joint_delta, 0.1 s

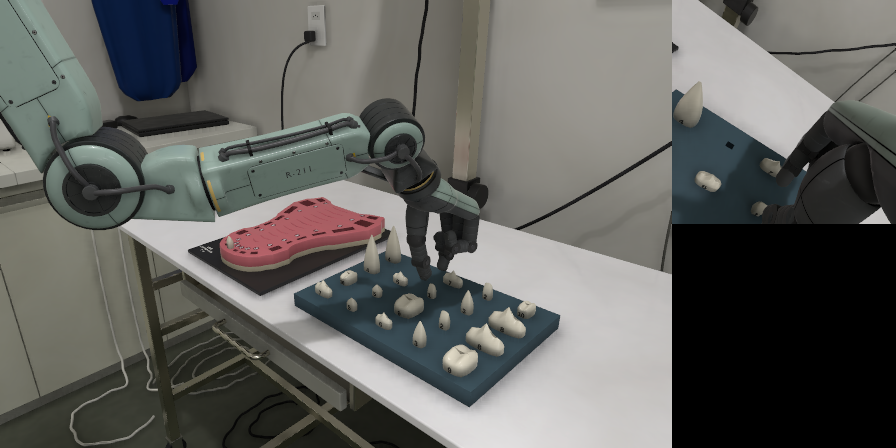R joints 20 14 87 17 -68 -28, 645 -126 842, 0 0 -100, 99 12 0, 11, tips 19 35 148, 21 77 150, 8 52 89, -13 49 79. Torso joints 717. Camera 138 -660 1209, 48 79 -38, 85 -53 -3

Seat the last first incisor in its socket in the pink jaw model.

R500500492501508497501t500499500i500500500m500500500r500500499
